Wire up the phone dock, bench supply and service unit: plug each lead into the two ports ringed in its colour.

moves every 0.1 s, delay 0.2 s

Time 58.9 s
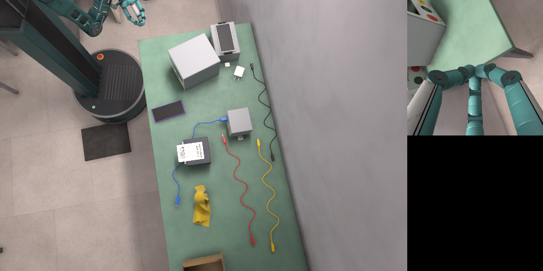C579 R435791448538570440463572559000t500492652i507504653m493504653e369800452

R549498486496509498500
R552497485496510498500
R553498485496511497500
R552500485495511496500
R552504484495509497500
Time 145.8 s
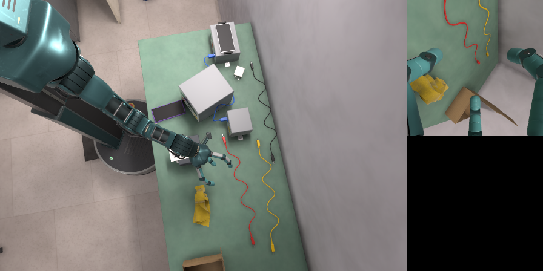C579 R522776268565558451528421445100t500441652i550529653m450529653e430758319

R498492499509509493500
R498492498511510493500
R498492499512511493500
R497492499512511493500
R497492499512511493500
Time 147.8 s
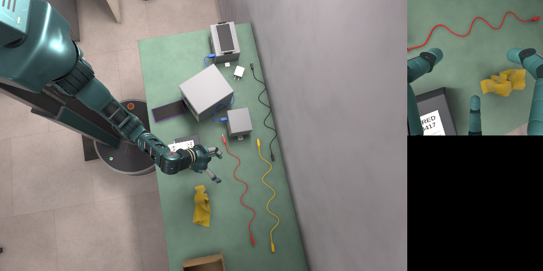C579 R516776269549582471448501415100t500441652i550529653m450529653e426758313

R494500501514511498500
R494499501513511498500
R494500500514511498500
R494501500514511498500
R494502500514512499500
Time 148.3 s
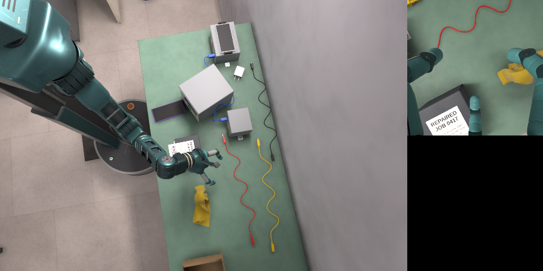C579 R514777270547587483431523431100t500441652i550529653m450529653e424758313

R494502501514512499500
R494503501514512499500
R494504501514512500500
R494504501515511500500
R494504501515511500500
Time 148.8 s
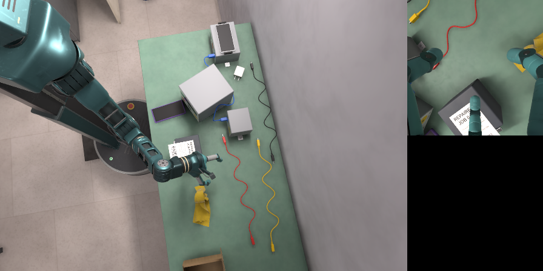C579 R512779271546589497420540456100t500441652i550529653m450529653e422759313

R493505501514512500500
R493506500514512499500
R494505500514512499500
R494506501515512500500
R494506501514512500500
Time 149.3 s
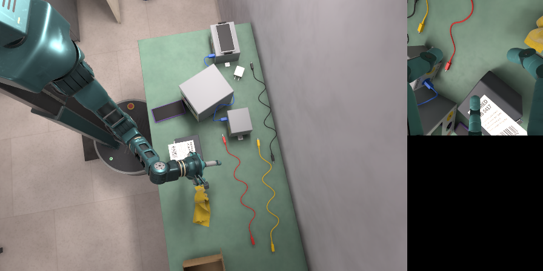C579 R510781272547587511414548486100t500441652i550529653m450529653e419760315

R493507500514511500500
R493507500515511500500
R494507501515512499500
R494507501514512499500
R493507501514511500500
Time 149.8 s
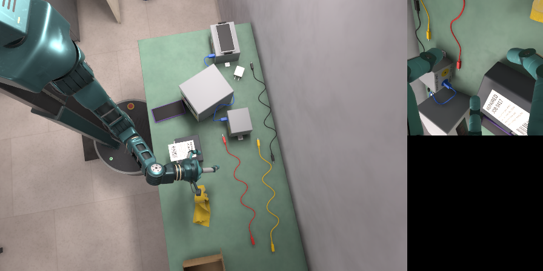C579 R508784273551583524414548518100t500441652i550529653m450529653e416761317

R493507501514511500500
R494507501513510499500
R495507501511508499500
R495506501509507500500
R495504501507506500500
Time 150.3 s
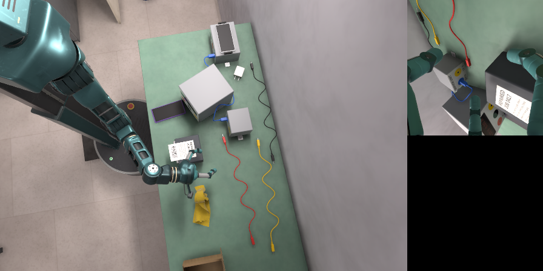C579 R506787274558574533422541547100t500441652i550529653m450529653e413762320

R496503500504503500500
R497502499502501500500
hold
hold
hold
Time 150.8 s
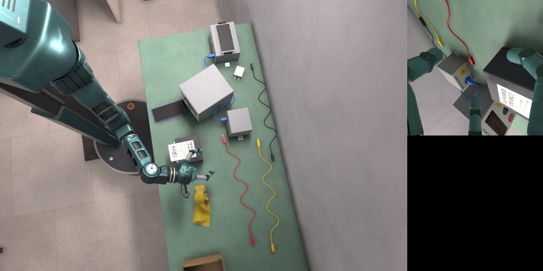C579 R505789275561571536426535558100t500441652i550529653m450529653e412763321

hold
hold
R496501499
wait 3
R495504505
R493508511
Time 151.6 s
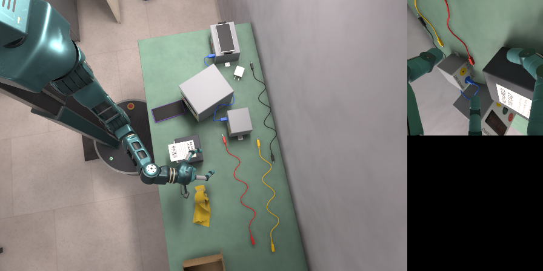C579 R505789275561571536426535558100t500441652i550529653m450529653e412763321

R491510514499501499500
R491509513
R492507511
R494504509
R495502509
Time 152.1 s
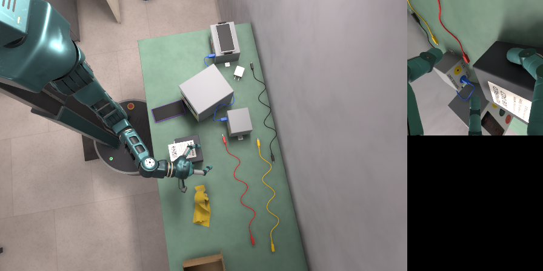C579 R502792281562571535427536558100t500441652i550529653m450529653e408764327

R495503511
R494503514
R493503517
R493504518
R492504519i497498500
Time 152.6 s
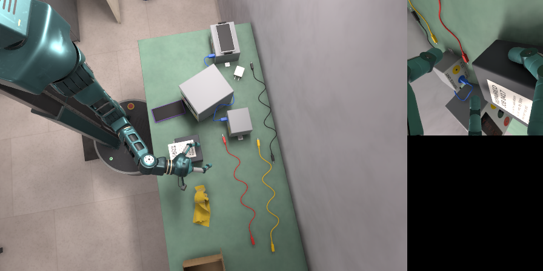C579 R502792282563571532427539556101t500441652i552530652m450529653e406764330

R492505520
R492505520506501502500i495497500
R493505518i493496501
hold
Ri491495501
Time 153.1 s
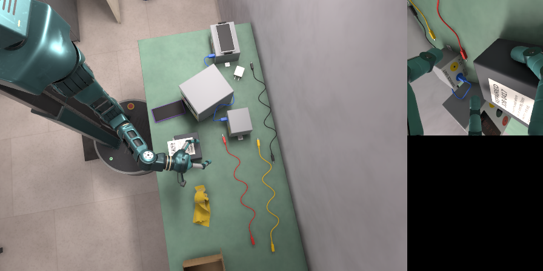C579 R502792286562572531426540555103t500442652i555532652m450529653e404764333

Ri490494501
Ri490494501
Ri490494501
Ri489494501
hold
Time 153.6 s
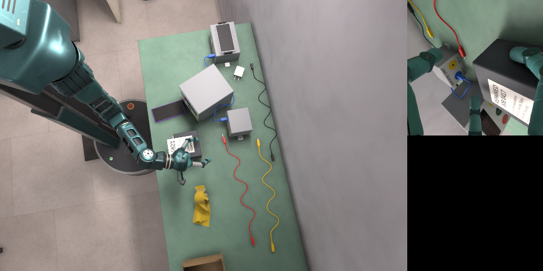C579 R501792287562572532426539555102t500442652i553531652m450529653e404764333

Ri489494501
hold
hold
hold
R497502504
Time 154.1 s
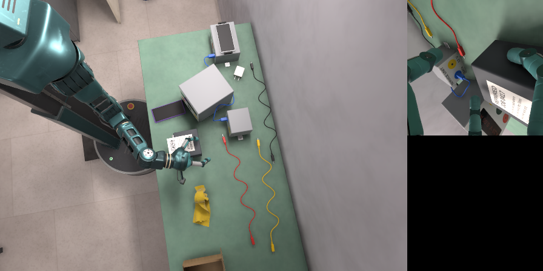C579 R501793288561572533426537556100t500441652i550529653m450529653e404764334

hold
hold
hold
Ri494497500
hold
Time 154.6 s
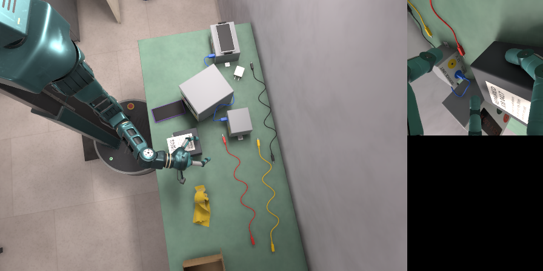C579 R501793289562571534426537557098t500441652i548528653m450529653e404764334

Ri496497500
Ri496498499
Ri497498499
hold
R496501503i498499500
R495501507i499499500
R495501508
Ri499499500
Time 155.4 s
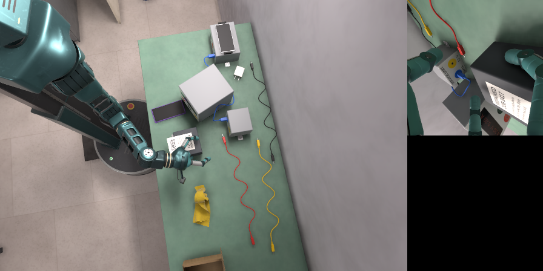C579 R501793289562571534427537557098t500441652i548528652m450529653e403764334

hold
hold
hold
Ri499499500
hold
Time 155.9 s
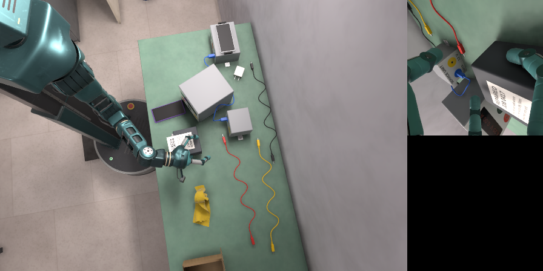C579 R501792290562571534427537557099t500441652i550529652m450529653e403764335

hold
hold
R496502502
Ri499500500
hold
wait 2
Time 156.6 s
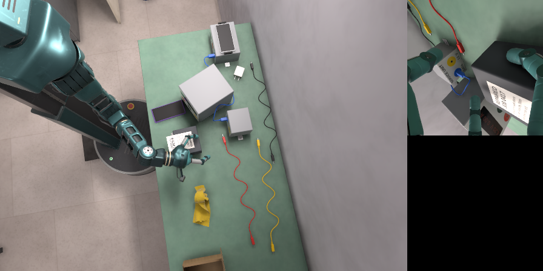C579 R501793291562571534426537557099t500441652i550529652m450529653e402764335

hold
Ri500500501
R497501499t500503500i497498500m503498500
R499497493500500500500t500509500i492495500m508496500
R500493487499500499500t500512500i490494500m510494500
R500487486t500510500i490494500m510494500
R500482489t500511500i490494500m510494500
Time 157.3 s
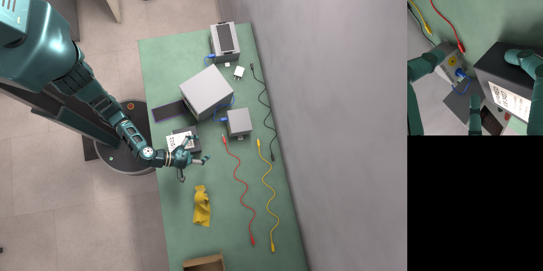C579 R501791290562571534426537557089t500447653i546526652m454527653e403764334

R499480493t500512500i490494500m510494500
R498479496t500512500i489494500m510494500
R497479498499500500500t500512500i489494500m511494500
R496480500499498499500t500512500i489494500m511494500
R493485507499494499500t500508500i493496500
